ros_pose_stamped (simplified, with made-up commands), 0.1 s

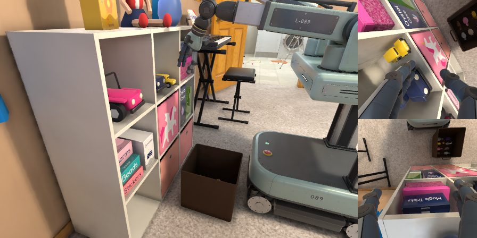R 623 -138 895, 0 0 -100, 0 100 0, 126, tips 0 -75 146, 12 74 147, -12 74 147. L 643 172 724, 44 -16 -88, -68 58 -45, 44, tips 0 50 145, 12 -12 156, -12 -12 156. Camera 340 1044 897, 31 -84 -44, -94 -35 0
right_pose: {position: {x: 0.6227, y: -0.1383, z: 0.8954}, orientation: {x: 0.000, y: -1.000, z: 0.000, w: 0.000}}
right_gripper: {position: 0.1261}
right_thumb: {thumb_x: 0.0000, thumb_y: -0.0749, thumb_z: 0.1456}
right_index: {index_x: 0.0115, index_y: 0.0736, index_z: 0.1467}
right_middle: {middle_x: -0.0115, middle_y: 0.0736, middle_z: 0.1467}
left_pose: {position: {x: 0.6430, y: 0.1719, z: 0.7238}, orientation: {x: -0.424, y: 0.873, z: -0.173, w: 0.169}}
left_gripper: {position: 0.0444}
left_thumb: {thumb_x: 0.0000, thumb_y: 0.0499, thumb_z: 0.1453}
left_index: {index_x: 0.0115, index_y: -0.0116, index_z: 0.1556}
left_middle: {middle_x: -0.0115, middle_y: -0.0116, middle_z: 0.1556}

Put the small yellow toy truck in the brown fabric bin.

right_pose: {position: {x: 0.6226, y: -0.1383, z: 0.8951}, orientation: {x: 0.000, y: -1.000, z: 0.000, w: 0.000}}
left_pose: {position: {x: 0.6650, y: 0.1389, z: 0.7025}, orientation: {x: -0.228, y: 0.931, z: -0.160, w: 0.236}}
left_gripper: {position: 0.0442}
left_thumb: {thumb_x: 0.0000, thumb_y: 0.0501, thumb_z: 0.1453}
left_index: {index_x: 0.0115, index_y: -0.0113, index_z: 0.1556}
left_middle: {middle_x: -0.0115, middle_y: -0.0113, middle_z: 0.1556}
